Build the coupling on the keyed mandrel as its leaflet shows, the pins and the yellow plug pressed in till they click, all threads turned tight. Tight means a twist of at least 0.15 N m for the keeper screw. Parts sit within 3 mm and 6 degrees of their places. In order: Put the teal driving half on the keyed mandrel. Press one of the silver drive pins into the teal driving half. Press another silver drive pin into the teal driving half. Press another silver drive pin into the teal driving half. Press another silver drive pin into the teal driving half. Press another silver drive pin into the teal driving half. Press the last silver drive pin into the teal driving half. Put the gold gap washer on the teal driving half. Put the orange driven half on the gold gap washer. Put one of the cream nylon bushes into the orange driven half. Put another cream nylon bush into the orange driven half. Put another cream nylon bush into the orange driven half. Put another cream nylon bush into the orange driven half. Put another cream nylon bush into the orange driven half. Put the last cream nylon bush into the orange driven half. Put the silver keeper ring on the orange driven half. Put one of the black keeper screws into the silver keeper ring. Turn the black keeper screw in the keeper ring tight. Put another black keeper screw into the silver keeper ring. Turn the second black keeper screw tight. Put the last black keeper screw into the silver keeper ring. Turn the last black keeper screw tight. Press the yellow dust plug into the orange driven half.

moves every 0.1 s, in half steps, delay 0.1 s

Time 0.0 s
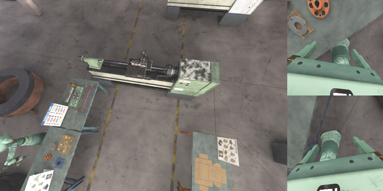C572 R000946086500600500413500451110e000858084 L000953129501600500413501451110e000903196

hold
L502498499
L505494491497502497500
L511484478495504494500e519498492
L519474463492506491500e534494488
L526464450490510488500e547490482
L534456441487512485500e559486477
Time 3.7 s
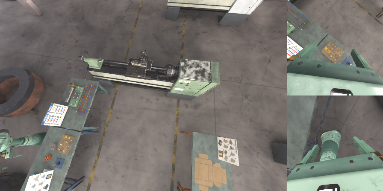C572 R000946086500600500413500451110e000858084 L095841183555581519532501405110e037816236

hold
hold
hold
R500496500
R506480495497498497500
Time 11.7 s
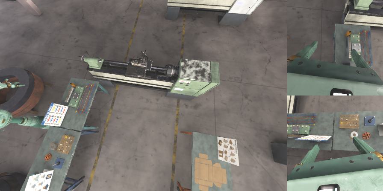C572 R000841226557582504507500400110e000809174 L000841424520582554593500464110e000816412

B499539500
B499540500
B499542500
B499543500
B499544501
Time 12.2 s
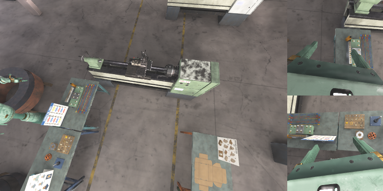C572 R004841247557582504507500400110e000809195 L000841446520582554593500464110e000816433

B499545501
B499546500
B499546500
B499547501
B499549501
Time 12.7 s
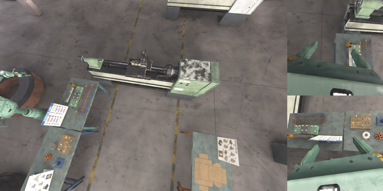C572 R008841272557582504507500400110e000809219 L000841470520582554593500464110e000816457

B498549500
B498550500
B499550500
B499551500
B499551501
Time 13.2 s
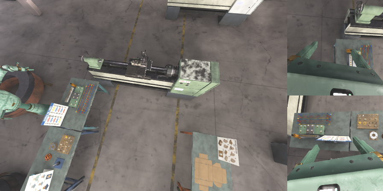C572 R012841299557582504507500400110e000809245 L004841497520582554593500464110e000816484

B499551501
B498551500
B498552500
B499552501
B499552501
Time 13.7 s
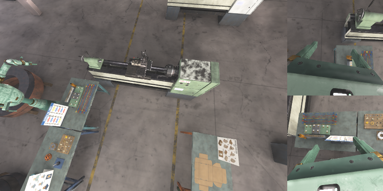C572 R017841327557582504507500400110e000809273 L008841525520582554593500464110e000816511

B499552500
B499551500
B498551501
B498551501
B499550500
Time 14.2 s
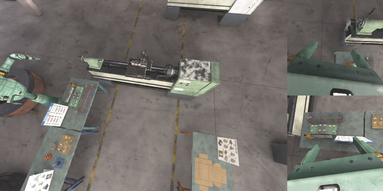C572 R022841354557582504507500400110e000809300 L013841553520582554594500465110e000816539

B499550500
B499549500
B499549500
B499548501
B498547501
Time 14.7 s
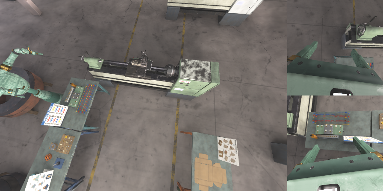C572 R026841381557582504508500400110e000809327 L017841579520582554594500465110e000816565

B498546500
B499545500
B499544501
B499543500
B499542500
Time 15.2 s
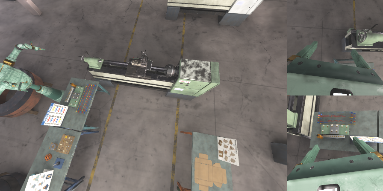C572 R030841406557582504508500400110e000809352 L020841604520582554594500465110e000816590

B499541500
B499539500
B499538501
B499537501
B499536500
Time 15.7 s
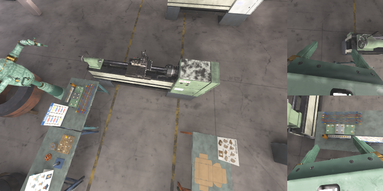C572 R033841427557582504508500400110e000809373 L023841625520582554594500465110e000816611

B499534500
B499532500
B499530500
B499529500
B500527501
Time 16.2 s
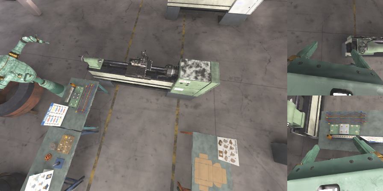C572 R036841444557582504508500400110e000809391 L026841643520582554594500465110e000816629

B500525501
B499523500
B499522500
B500520500
B500518500
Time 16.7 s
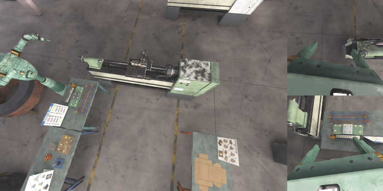C572 R038841457557582504508500400110e000809404 L028841655520582554594500465110e000816643

B499516500
B499514500
B500512500
B500510500
B500508500
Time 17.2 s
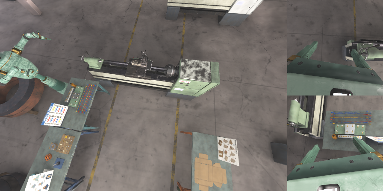C572 R039841466557582504508500400110e000809414 L029841664520582554594500465110e000816652

B500506500
B500504500
hold
B500501500
B500502500
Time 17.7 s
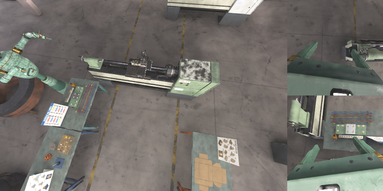C572 R040841467557582504508500400110e000809415 L030841665520582554594500465110e000816654

B500504500
B500506500
B499508500
B499510500
B500512500
